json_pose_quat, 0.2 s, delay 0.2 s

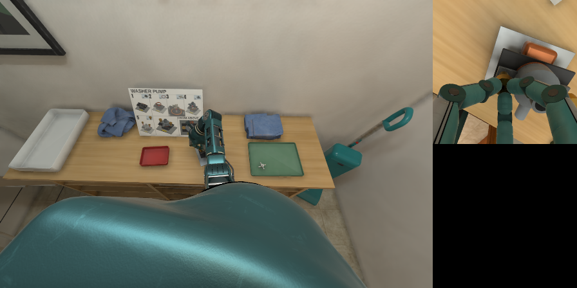R 443 282 117, 1 0 -100, 55 -84 1, 8, tips 0 -14 152, 10 6 151, -10 6 151. Base. Camera 87 26 885, 46 21 -86, 41 -91 0
{"arm": {"position": [0.443, 0.282, 0.117], "rotation": [0.001, 0.958, 0.286, 0.007], "gripper": 0.008, "thumb": [0.000, -0.014, 0.152], "index": [0.010, 0.006, 0.151], "middle": [-0.010, 0.006, 0.151]}, "base": [0.000, 0.000, 0.000]}

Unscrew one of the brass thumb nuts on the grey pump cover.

{"arm": {"position": [0.442, 0.281, 0.109], "rotation": [-0.002, 0.893, 0.450, -0.003], "gripper": 0.013, "thumb": [0.000, -0.013, 0.152], "index": [0.012, 0.007, 0.154], "middle": [-0.014, 0.008, 0.154]}, "base": [0.000, 0.000, -0.001]}
